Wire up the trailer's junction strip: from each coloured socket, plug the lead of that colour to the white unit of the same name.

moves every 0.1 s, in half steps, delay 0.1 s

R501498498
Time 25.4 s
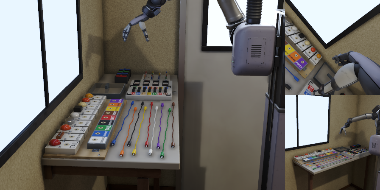C515 R495560685500600500400500508081t513490603i518589604m503590605r489590602e585498714

R501494498
R501482498e500484500
R503466499e500466500
R503446499e502450501
R503434499e502444501
R501434498e502444501
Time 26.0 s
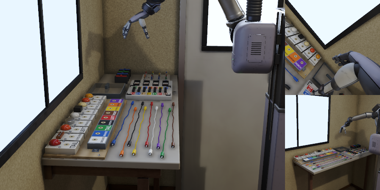C515 R495556685500600500400500508081t513490603i518589604m503590605r489590602e585494714

R500438500e500444500
R500440500e500444500
R500444500e500444500
R501442498e500444500
R501444498e500444500
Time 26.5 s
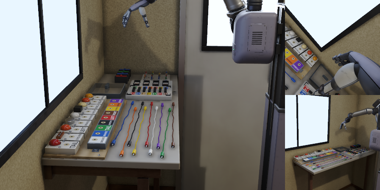C515 R495543685500600500400500508081t513490603i518589604m503590605r489590602e585484715

R501446498e500444500
R501456498e498444499
R503472499e498460499
hold
hold
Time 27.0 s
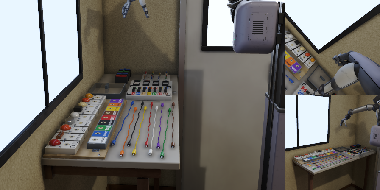C515 R495534685500600500400500508081t513490603i518589604m503590605r489590602e585473715

hold
hold
B501502501
B503508503
B506517506
B510527509
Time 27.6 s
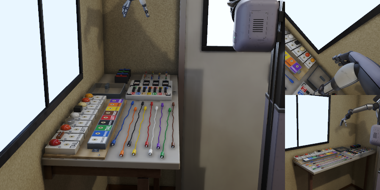C515 R495534684500600500400500508081t513490603i518589604m503590605r489590602e584472713

B513536513
B516545516
R497500495 B519552518
B521558520
B522563522
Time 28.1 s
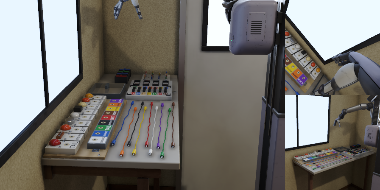C515 R486534659500600500400500503081t513490603i518589604m503590605r489590602e574472692

B523567524
B524569524
B524569524
B523567523
B523564523
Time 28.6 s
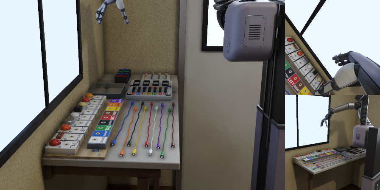C515 R474534613500600500400500495081t513490603i518589604m503590605r489590602e559472654

B522561522
B520556520
B517549517
B514540514
B512532511
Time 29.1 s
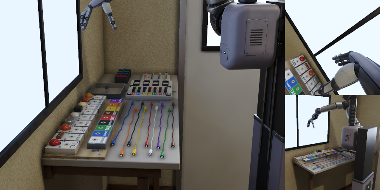C515 R466534572500600500401500487081t513490603i518589604m503590605r489590602e549472620

B508522508
B505513505
hold
hold
hold
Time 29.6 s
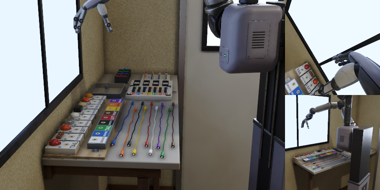C515 R465534557500600500401500485081t513490603i518589604m503590605r489590602e546472607

hold
hold
hold
hold
hold
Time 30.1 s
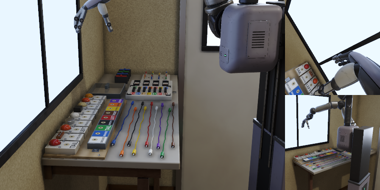C515 R465534558500600500401500485081t513490603i518589604m503590605r489590602e546472608

hold
Ri499500500m500496500r500499500
Ri498500500m500476497r500485501
Ri496500500m501455480r501459492
Ri496500500m501454466r502447467
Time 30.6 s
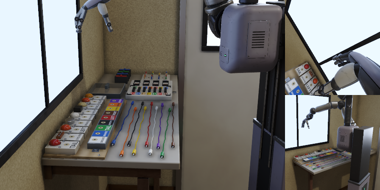C515 R465534558500600500401500485080t513490603i516589604m503576604r489582603e546472608

Rm501471461r502461457
Rm500489474r502482464
Rm501497488
Rr500499494
Rr500500496
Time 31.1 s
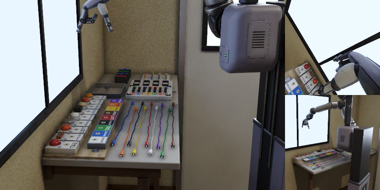C515 R465534558500600500401500485060t513489603i513588604m505537563r492533559e546472608

R503502499500498500500
R503508499499494497500
R505518497497486495500e492502512
R507532498496476494500e486504516
R511544498494468494500e482506523
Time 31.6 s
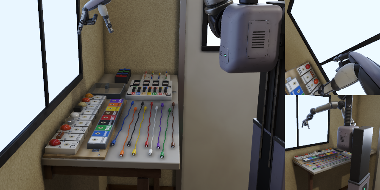C515 R465535558501600499402501482060t513489603i513588604m505536563r492533556e545472608

R513556498490460492500e476510534
R515564499487454496500e469514542
R516570501484450499500e466518550
R518574504484450505500e463522555
R516576508481452513500e461526559
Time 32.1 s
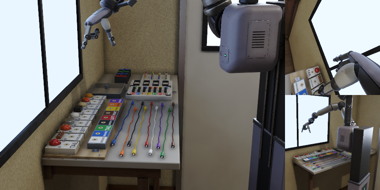C515 R468547558506600493411502454060t513489603i513588604m505536563r492533556e540474615

R516578514481456519500e461530565
R513580523483462526500e461536567
R512580534490470530500
R510584546497480535500
R511586556505488535500e468546569
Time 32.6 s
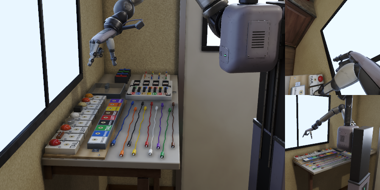C515 R470562561495598482428485433060t513489603i513588604m505536563r492533556e533480627

R516588565514492534500e471550568
R521588575523498531500e475550568
R529590584532500525500e481550563
R535586585538502519500e485546556
R541582584542502514500e489544551
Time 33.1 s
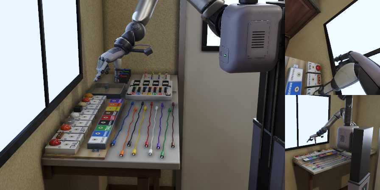C515 R472578574477597490434477428060t513489603i513588604m505536563r492533556e527489640

R545572579542502508500e492538544
R548564571541500503500e494534536
R545552560536498499500e496528530
R539540547530498498500e499522523
R529526533522498499500e499516515
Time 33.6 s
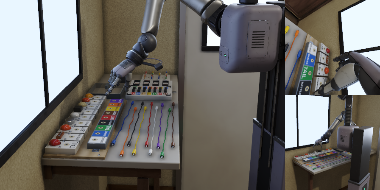C515 R480593591471594517435493424060t513489603i513588604m505536563r492533556e525497649

R517514518513498498500e499508508
R508506507
hold
hold
hold
hold
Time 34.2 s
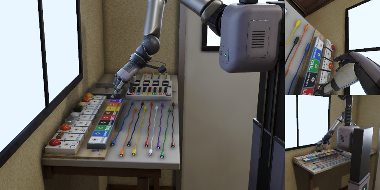C515 R483595595472593524435500424060t513489603i513588604m505536563r492533556e525499651

hold
R503498497
hold
hold
R501498496
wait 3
R512504489492510497500t500504501i500496501
R522510478481520494500t500509500i499490497
R538520462468532487500t500511496i500488492
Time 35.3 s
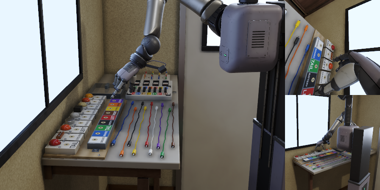C515 R483595594472593524435500424060t513489603i513588604m505536563r492533556e525499651

R548526453459542484500t500513490i500490490
R555532445452548480500t500512487i501491488
R560532442448550478500t500512490i500490493
R560534442448552480500t501511495i501490496
R562534441448552480500t501511498i501491499
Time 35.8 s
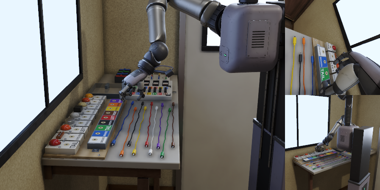C515 R493601585486599504417491445031t513509593i513568593m505536563r492533556e521511654

R562534441448552480500t501511499e475600498
R565534439446552480500i501495499e478606490
R569534439446552480500t500502500
R571538440448552480500t500503498i502490496m500500498r500500498
R567554445451546482500t500499500i500498501m500500499r500500499
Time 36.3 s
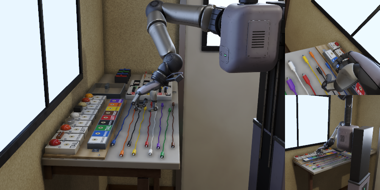C515 R504607574496597475403490477013t514522591i514558591m505536563r492533556e516530653

R558570452459540484500t500501500
R541578467472528489500t501506498i501494499m500500499r500500499
R525574481484516492500t500501500i499501500m500500501r500500501
R511552491
R506530496
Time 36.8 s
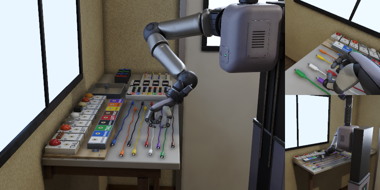C515 R515620564496586450400499507005t514526589i516551590m505536561r492534554e514550646

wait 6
R500498500
hold
hold
R500500500
hold
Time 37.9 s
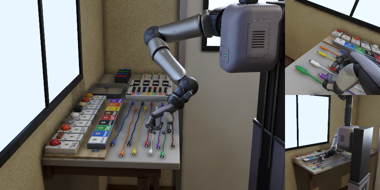C515 R516623564496586449400500508009t514524590i514555591m505536562r492533556e514552645

hold
R500524500
R500544500e508530496
R501554498
R501548498
R501538498
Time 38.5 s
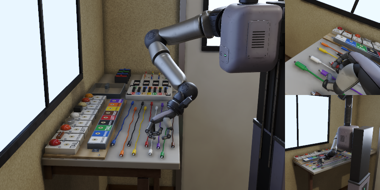C515 R515629564496586449400500508009t514524590i514555591m505536562r492533556e515555645

R501530498
R503524499
R501516498
hold
hold
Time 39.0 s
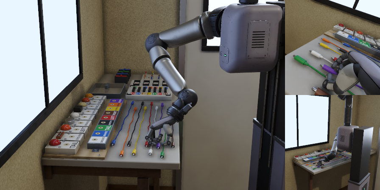C515 R516634564496586449400500508009t514524590i514555591m505536562r492533556e516559643

Rt500499501
hold
hold
Rt500501501i500498500
Rt500504501i501495500
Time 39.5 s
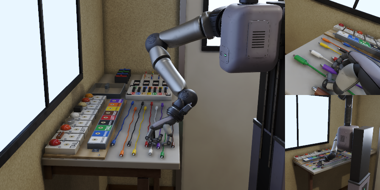C515 R516635564496586449400500508009t515524590i514555591m505536562r492533556e516559643

hold
Ri501495500
Ri500495500
Rt499502500i500495500
Rt499497500i500495500
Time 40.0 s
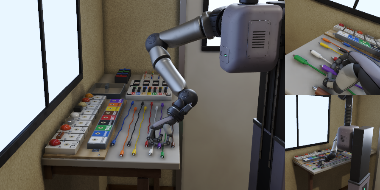C515 R516635564496586449400500508003t515527590i515549592m505536562r492533556e516559643

Rt500501499i501497498
Rt500506497i501494496m500500498r500500498
Rt501511496i502491494m500500497
Rr500500497
R498480499m500500497
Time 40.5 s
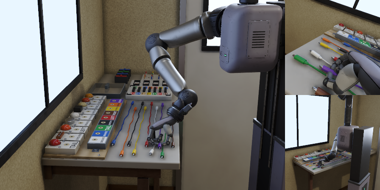C515 R516635564496586449400500508002t515527589i516546591m505536560r492534554e516559643

R494450500t500511496m500500497r500500498
R485414506503498503500t500510496r500500498
R478386514507496504500t500506498i501494497m500500497r500500498e494420538
R464380537518492508500t500504498i500496498r500500498e500398551
R448388561532486513500m500500497r500500498e513386561
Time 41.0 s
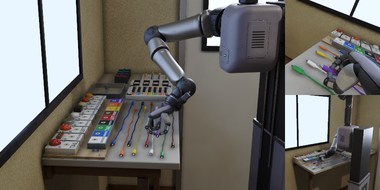C515 R513622565495587451400499507001t515528590i516547591m505536556r492534551e515552646

R430414590548478520500r500500498
R416440613559472526500r500501498
R407462627566470529500
R402474634570468530500t500505498i501495497m500501499e550422557
R402480636572468531500t500507498i501494497r500501499e549436548
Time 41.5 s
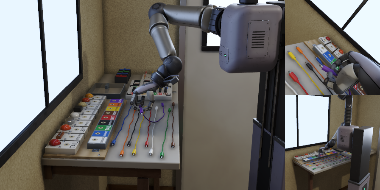C515 R498608585487597480402484489001t515528590i516547591m505536554r492534548e519530659

R401482638574468531500t501508497i502493496e546450539
R401484638574468531500t501509496i502492495e542458533
R401484638574468531500i502491495r499501499
R400484639574468531500t501510495i501490494
R400484639574468531500
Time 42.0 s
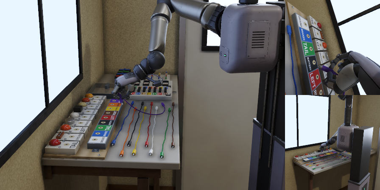C515 R477605613466591522412477458002t515528590i519547592m505537553r491536547e528520667

R400484639574468531500t502509495i499491494e515482507
R401486638574468531500i502492495e510492508
R407496633571470528500i502491495e499508502
R412510624565472526500t500508496i501492495e490524499
R428536600552478522500t501509496i501491495
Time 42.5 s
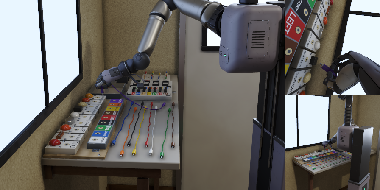C515 R457602641441564550428487432001t515528590i517547592m505537553r491536547e531516669

R444560572535486514500t501508496i501492495
R464574545520492509500t501509496i502491495
R477576526t501510495i498490493
R488556511
R495532503t502508496i496493495m500501499
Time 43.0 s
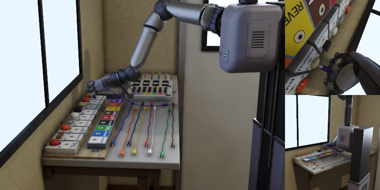C515 R447614654432547556435496424001t514528590i520546592m505537553r491536547e525526665

R500512500t503504498i497496497
hold
Rt501504498i500496498
hold
hold
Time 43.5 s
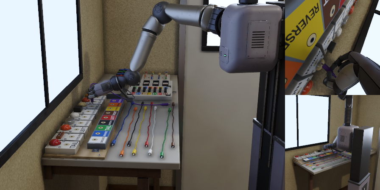C515 R446617654432547556435496424002t516528590i516546591m505538552r491536547e523530664

hold
hold
R503496499
hold
hold
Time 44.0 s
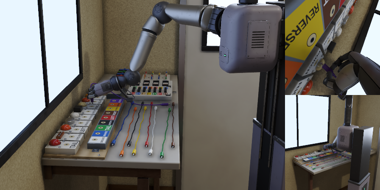C515 R446616654432547556435496424002t516528590i516546592m505538552r491536547e523529664

hold
hold
hold
hold
hold
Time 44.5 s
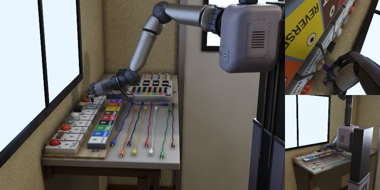C515 R446616654432547556435496424002t516528590i516546592m505538552r491536547e524529664

R501500496516500503500
R499500496530500504500
R498502493540500505500e473508468
R498502493542500506500
R500500494
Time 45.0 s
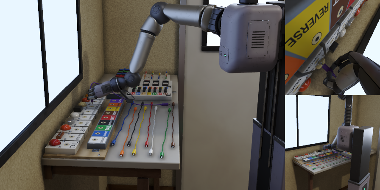C515 R446616654431537562435505424002t516528590i516546592m505538552r491536547e521530661

R501500496518500504500
hold
hold
hold
hold
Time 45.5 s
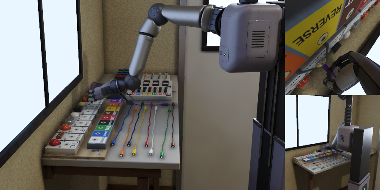C515 R446616654430529565435512425002t516528590i516546592m505538552r491536547e519531658

R503504497501500503500
R503510497500500506500
R503512497
R501512498
R501510498496500499500t499504498
R501510498492502491500
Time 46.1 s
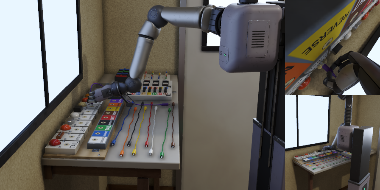C515 R446618654429528565435510425002t516528590i516546592m505538552r491536547e518533657

R501508498481504481500
R502506501474504472500
R504504501465504465500
R504502501466504463500t500505498i501495497
R502502501474504472500t501506497i501494496
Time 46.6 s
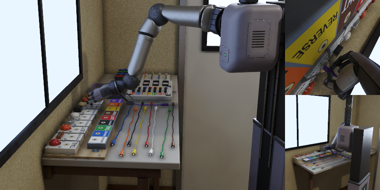C515 R446620653435543562435509425003t514527590i515547592m505538552r491536547e519530659

R503500499i501493496
Rt502508497i502492495
Rt502509497i502491495
Rt501510496i502490494
Rt501510495i501489493
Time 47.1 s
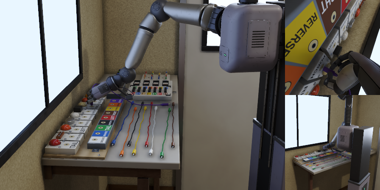C515 R447621653442558557434509425003t514528590i516547592m505538552r491536547e521527661

Ri501489493
Rt502510495
hold
R499500502496500501500t504518490i504482487m500499501r501500501
R499504502488500498500t505523484i506478481
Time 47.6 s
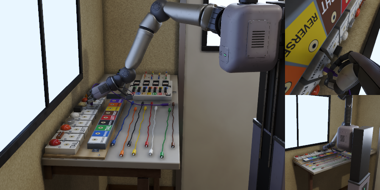C515 R447621653442558557434509425002t514528590i515547592m505538552r491536547e521527661

R501508504485500499500t505524484
R503510505485500501500t505525483i506477480
R503512503489500502500r500500499
R503516503492500504500
R504518501494500504500
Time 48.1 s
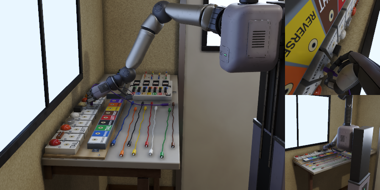C515 R446621654442562553434502425001t513528590i515547592m505537553r492536548e523529664

R503520503494500504500e509526511
R505522504494500504500
R505520504494500504500
R505518504495500503500
hold
